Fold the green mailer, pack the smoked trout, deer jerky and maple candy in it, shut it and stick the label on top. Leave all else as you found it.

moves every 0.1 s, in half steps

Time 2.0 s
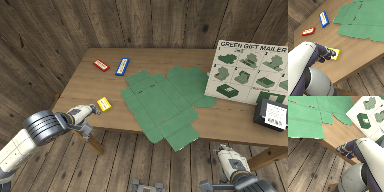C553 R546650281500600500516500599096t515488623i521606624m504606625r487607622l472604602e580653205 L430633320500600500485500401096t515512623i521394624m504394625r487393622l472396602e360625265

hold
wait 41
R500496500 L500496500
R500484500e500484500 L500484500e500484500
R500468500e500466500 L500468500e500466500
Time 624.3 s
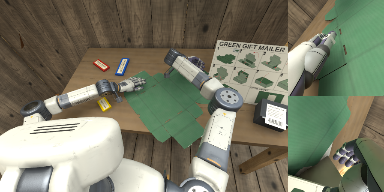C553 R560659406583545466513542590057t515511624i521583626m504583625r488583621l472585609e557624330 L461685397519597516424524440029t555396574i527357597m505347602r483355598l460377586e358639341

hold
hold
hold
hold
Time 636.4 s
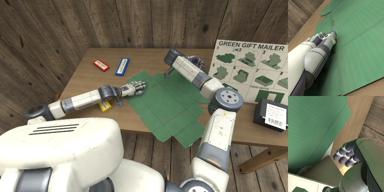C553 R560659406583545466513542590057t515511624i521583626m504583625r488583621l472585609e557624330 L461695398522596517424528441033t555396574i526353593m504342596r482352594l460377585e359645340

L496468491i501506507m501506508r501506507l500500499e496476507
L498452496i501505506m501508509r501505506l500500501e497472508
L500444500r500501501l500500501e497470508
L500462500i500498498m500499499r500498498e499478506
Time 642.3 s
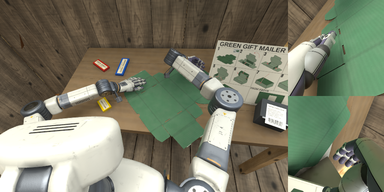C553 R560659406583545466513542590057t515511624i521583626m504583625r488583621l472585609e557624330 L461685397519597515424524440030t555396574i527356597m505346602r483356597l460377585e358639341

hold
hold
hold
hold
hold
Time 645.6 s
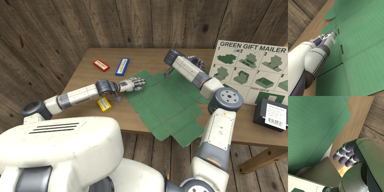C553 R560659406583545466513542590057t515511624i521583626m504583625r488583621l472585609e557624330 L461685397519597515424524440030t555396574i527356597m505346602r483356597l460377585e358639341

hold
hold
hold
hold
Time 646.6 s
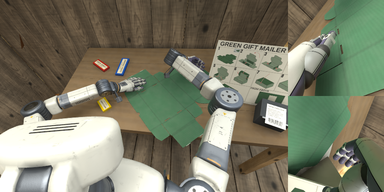C553 R560659406583545466513542590057t515511624i521583626m504583625r488583621l472585609e557624330 L461685397519597515424524440030t555396574i527356597m505346602r483356597l460377585e358639341

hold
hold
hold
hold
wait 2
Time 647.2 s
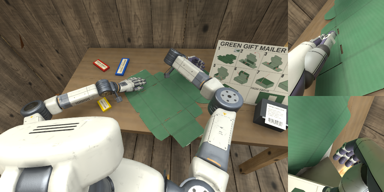C553 R560659406583545466513542590057t515511624i521583626m504583625r488583621l472585609e557624330 L461685397519597515424524440030t555396574i527356597m505346602r483356597l460377585e358639341

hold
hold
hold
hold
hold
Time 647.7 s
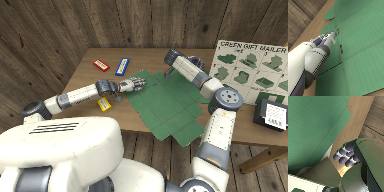C553 R560659406583545466513542590057t515511624i521583626m504583625r488583621l472585609e557624330 L461685397519597515424524440030t555396574i527356597m505346602r483356597l460377585e358639341

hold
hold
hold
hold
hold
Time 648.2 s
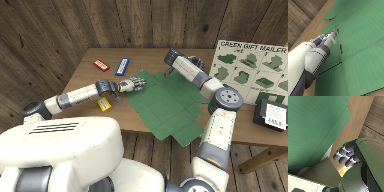C553 R560659406583545466513542590057t515511624i521583626m504583625r488583621l472585609e557624330 L461685397519597515424524440030t555396574i527356597m505346602r483356597l460377585e358639341

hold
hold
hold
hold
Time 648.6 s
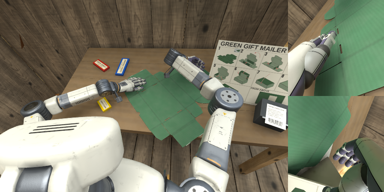C553 R560659406583545466513542590057t515511624i521583626m504583625r488583621l472585609e557624330 L461685397519597515424524440030t555396574i527356597m505346602r483356597l460377585e358639341

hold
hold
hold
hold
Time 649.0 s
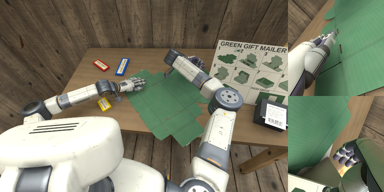C553 R560659406583545466513542590057t515511624i521583626m504583625r488583621l472585609e557624330 L461685397519597515424524440030t555396574i527356597m505346602r483356597l460377585e358639341

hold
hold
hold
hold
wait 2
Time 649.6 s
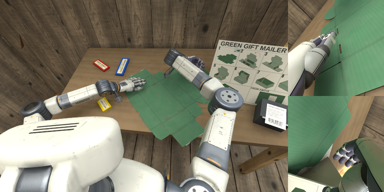C553 R560659406583545466513542590057t515511624i521583626m504583625r488583621l472585609e557624330 L461685397519597515424524440030t555396574i527356597m505346602r483356597l460377585e358639341

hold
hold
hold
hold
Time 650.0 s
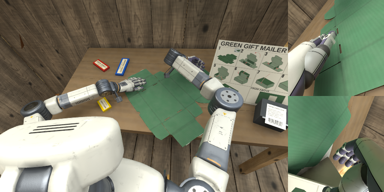C553 R560659406583545466513542590057t515511624i521583626m504583625r488583621l472585609e557624330 L461685397519597515424524440030t555396574i527356597m505346602r483356597l460377585e358639341

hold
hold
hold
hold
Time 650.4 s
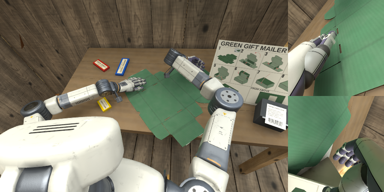C553 R560659406583545466513542590057t515511624i521583626m504583625r488583621l472585609e557624330 L461685397519597515424524440030t555396574i527356597m505346602r483356597l460377585e358639341

L504512528500510500500
L507524554500520500500
L505534548500518500500
L502542523
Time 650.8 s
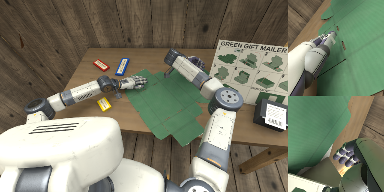C553 R560659406583545466513542590057t515511624i521583626m504583625r488583621l472585609e557624330 L462689404520597512418524448030t555396574i527356597m505346602r483356597l460377585e362639344

L500546504
L498542499
L496532491500498500500i499503503r500501501e498508496
L496524481498494503500i499503503m500504504r500501502
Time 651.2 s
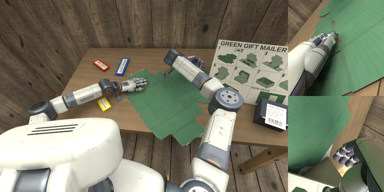C553 R560658406583545466513542590057t515511624i521583626m504583625r488583621l472585609e557624330 L462695405523596515419527449033t555396574i527354594m504343597r482353594l460377585e362642343

L495520471497490505500i500503503r500501502
L495518464494486506500m500506507r500502503
L493516465494488506500m501505505r501504505
L494512472496490507500m501505506r501505506
